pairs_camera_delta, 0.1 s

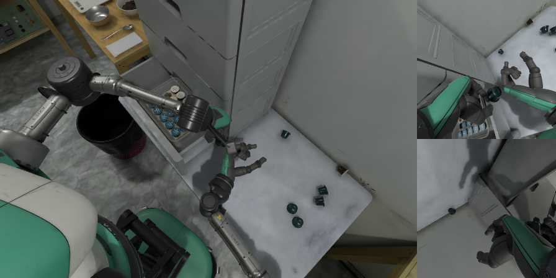R 149 45 708, 93 -36 9, -33 -67 66, 26, tips 15 18 125, 15 75 125, 6 43 74, -10 40 66, -21 39 59. L 14 -5 687, -18 49 85, -68 56 -47, 0, tips 16 -36 122, 16 -58 123, 6 -45 62, -10 -42 56, -22 -42 51. Base. Camera 850, -3 -43 -90

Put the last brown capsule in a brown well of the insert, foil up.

R: position x=+46 y=+8 z=+17 rotation rx=-1.9 ry=-5.2 rz=+4.8 grip=+1 thumb thumb_x=+0 thumb_y=+0 thumb_z=+0 index index_x=+0 index_y=+0 index_z=+0 middle middle_x=+0 middle_y=+0 middle_z=-1 ring ring_x=+0 ring_y=+0 ring_z=+0 little little_x=+1 little_y=+0 little_z=+0 | L: position x=-41 y=-19 z=+34 rotation rx=+2.1 ry=-3.6 rz=-3.3 grip=+4 thumb thumb_x=-1 thumb_y=+6 thumb_z=+2 index index_x=-1 index_y=-5 index_z=+2 middle middle_x=+0 middle_y=+1 middle_z=+12 ring ring_x=+0 ring_y=+2 ring_z=+10 little little_x=+1 little_y=+3 little_z=+8 | base forward=+0 left=+0 turn_left=+0.0
